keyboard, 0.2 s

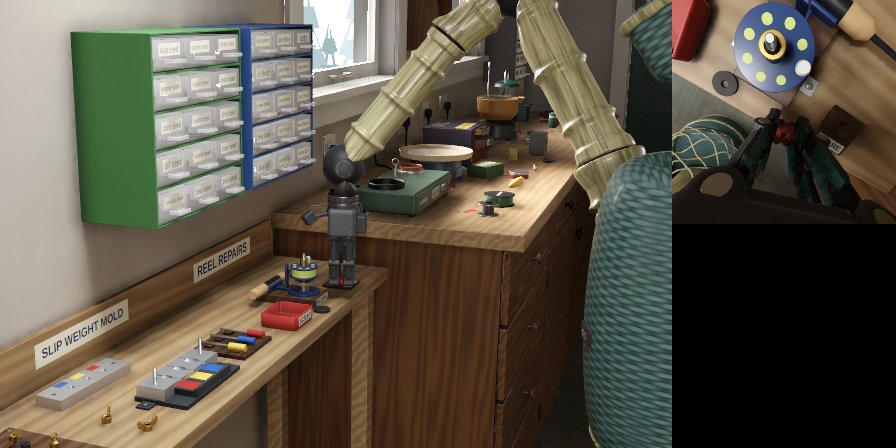R 16 556 1870, -1 100 1, 9 -1 100, 21. Camera 606, 0 23 97, 100 -1 0

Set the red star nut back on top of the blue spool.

> r23 x21
